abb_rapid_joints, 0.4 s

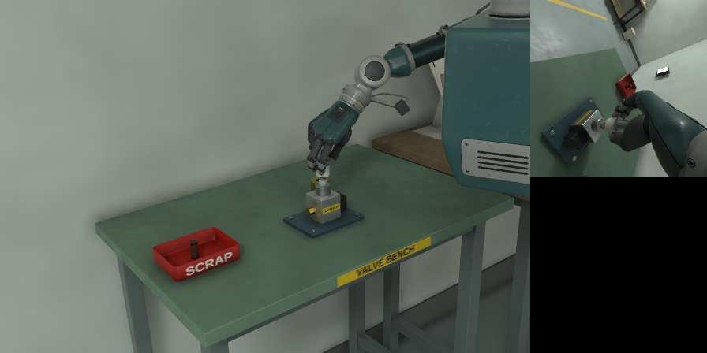R joints 96 80 -114 118 102 -35 -62, 462 -229 137, 35 -5 -94, 15 99 0, 23, tips 15 29 124, 24 65 125, 6 67 125, -10 43 56, -22 42 51. Torso joints 770. Base. Camera -107 854 604, 52 -77 -37, -84 -54 -6
MoveAbsJ [95.6,79.7,-113.8,117.6,102.4,-34.8,-62.0], vmax, fine, tool0;
g_MoveTo 22.7;
Set_thumb [15.5,28.5,123.9];
Set_index [23.7,65.1,125.1];
Set_middle [6.2,67.2,125.2];
Set_ring [-9.7,42.7,55.9];
Set_little [-21.9,41.9,50.9];
Set_torso [770.0];
Set_base [0.0,0.0,0.0];

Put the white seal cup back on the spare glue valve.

MoveAbsJ [93.7,78.3,-114.1,115.8,103.7,-33.6,-63.5], vmax, fine, tool0;
g_MoveTo 7.9;
Set_thumb [16.2,40.8,120.8];
Set_index [22.9,60.4,123.8];
Set_middle [6.0,60.0,122.9];
Set_ring [-10.2,42.3,56.1];
Set_little [-21.3,41.1,51.5];
Set_base [0.0,-0.1,0.0];
